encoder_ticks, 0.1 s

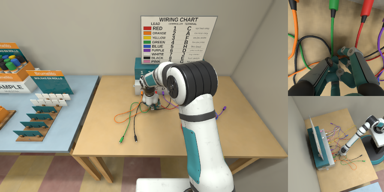R joints -17 35 97 -14 47 163, 616 129 852, 8 -16 -98, -73 -69 5, 21, tips 0 24 108, 20 -7 147, 12 17 147, 4 -10 125, 23 9 79. Torso joints 608. Base. Head 0 45. Camera 23 188 1557, 71 0 -71, 0 -100 0
1850,2444,3155,1891,2581,3905,21,0,24,108,20,-7,147,12,17,147,4,-10,125,23,9,79,608,0,0,2048,2049,2560

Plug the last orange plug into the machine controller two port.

1851,2442,3154,1894,2584,3900,29,0,28,100,17,0,145,16,10,147,11,-16,114,20,7,92,608,0,0,2048,2048,2560
